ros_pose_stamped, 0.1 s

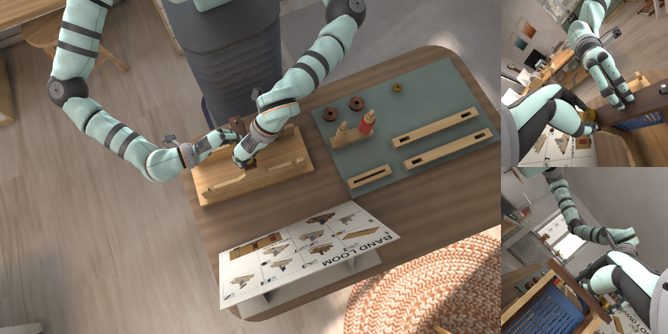R 439 -108 226, 0 72 -69, -1 69 72, 0, tips 11 45 101, 19 45 106, 2 49 109. L 505 -98 239, 0 0 -100, -32 95 0, 13, tips 13 -22 105, 12 -59 106, 5 -37 62. Base. Camera 822 -115 1117, -32 2 -95, 36 93 -10
right_pose: {position: {x: 0.4395, y: -0.1083, z: 0.2260}, orientation: {x: -0.004, y: 0.920, z: 0.392, w: 0.002}}
right_gripper: {position: 0.0000}
right_thumb: {thumb_x: 0.0108, thumb_y: 0.0446, thumb_z: 0.1007}
right_index: {index_x: 0.0187, index_y: 0.0452, index_z: 0.1063}
right_middle: {middle_x: 0.0024, middle_y: 0.0494, middle_z: 0.1089}
left_pose: {position: {x: 0.5046, y: -0.0978, z: 0.2387}, orientation: {x: 0.164, y: -0.986, z: 0.000, w: 0.001}}
left_gripper: {position: 0.0130}
left_thumb: {thumb_x: 0.0126, thumb_y: -0.0223, thumb_z: 0.1048}
left_index: {index_x: 0.0124, index_y: -0.0588, index_z: 0.1059}
left_middle: {middle_x: 0.0054, middle_y: -0.0370, middle_z: 0.0620}
base: {forward: 0.0000, left: 0.0000, turn_left: 0.000}

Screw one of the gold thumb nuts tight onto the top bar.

right_pose: {position: {x: 0.4399, y: -0.1085, z: 0.2152}, orientation: {x: -0.002, y: 0.924, z: 0.383, w: -0.001}}
right_thumb: {thumb_x: 0.0135, thumb_y: 0.0405, thumb_z: 0.1026}
right_index: {index_x: 0.0170, index_y: 0.0376, index_z: 0.1032}
right_middle: {middle_x: 0.0035, middle_y: 0.0377, middle_z: 0.1035}
left_pose: {position: {x: 0.5059, y: -0.0982, z: 0.2379}, orientation: {x: 0.164, y: -0.986, z: 0.000, w: 0.002}}
left_gripper: {position: 0.0000}
left_thumb: {thumb_x: 0.0156, thumb_y: -0.0513, thumb_z: 0.0938}
left_index: {index_x: 0.0164, index_y: -0.0318, index_z: 0.0949}
left_middle: {middle_x: 0.0054, middle_y: -0.0370, middle_z: 0.0600}
base: {forward: -0.0002, left: -0.0001, turn_left: 0.000}
